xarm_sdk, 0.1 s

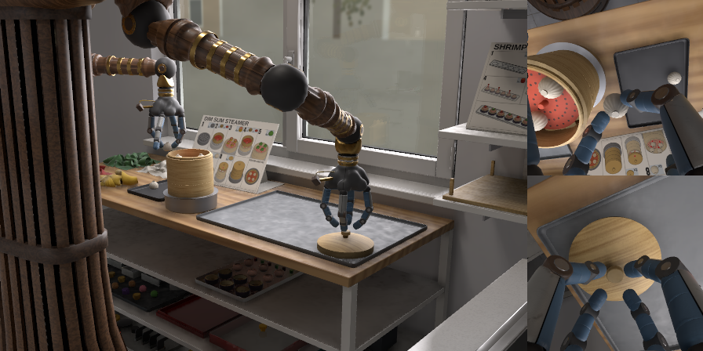R 456 -658 87, 0 0 -100, 97 25 0, 41, tips 0 -31 179, 31 0 179, 0 30 179, -30 0 179. L 583 146 223, -4 -1 -100, -41 91 1, 29, tips 0 24 179, 136 0 165, 0 -25 179, -136 0 165. Base. Camera -1127 -1369 670, 82 52 -25, 53 -85 0
right.set_servo_cartesian([456.0, -657.9, 86.7, 179.8, 0.0, 104.5])
right.set_gripper_position(180)
right.move_thumb(0.0, -30.7, 178.7)
right.move_index(30.5, -0.2, 178.9)
right.move_middle(-0.3, 30.3, 179.1)
right.move_ring(-30.4, -0.5, 178.9)
left.set_servo_cartesian([583.3, 145.8, 222.8, 179.7, -2.4, -155.7])
left.set_gripper_position(124)
left.move_thumb(0.0, 23.5, 178.8)
left.move_index(135.8, 0.0, 165.3)
left.move_middle(0.1, -24.7, 178.8)
left.move_ring(-135.9, 0.0, 165.3)
base.move(0.0, 0.0, 0.0)

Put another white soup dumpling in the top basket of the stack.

right.set_gripper_position(178)
right.move_thumb(0.0, -30.8, 178.7)
right.move_index(30.5, -0.4, 179.2)
right.move_middle(-0.3, 30.4, 179.1)
right.move_ring(-30.5, -0.5, 178.9)
left.set_servo_cartesian([585.8, 101.4, 245.1, 180.1, -2.4, -152.8])
left.set_gripper_position(60)
left.move_thumb(0.0, 21.4, 177.9)
left.move_index(135.9, 0.0, 165.2)
left.move_middle(0.2, -21.9, 177.3)
left.move_ring(-135.8, 0.0, 165.4)
